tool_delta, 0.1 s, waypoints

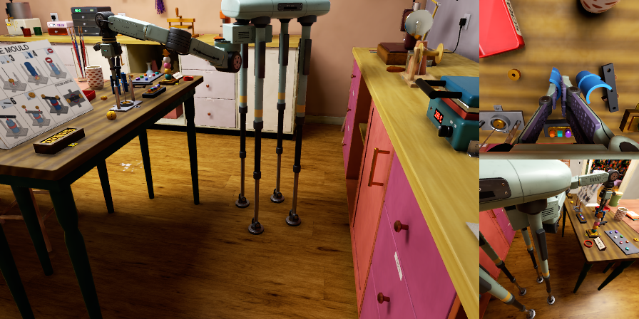R -594 329 1615, 0 100 1, 23 -1 97, 6. Base. Camera 1285, 0 43 90, 100 1 0

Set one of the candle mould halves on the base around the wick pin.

R494498469500500500494 B500500500
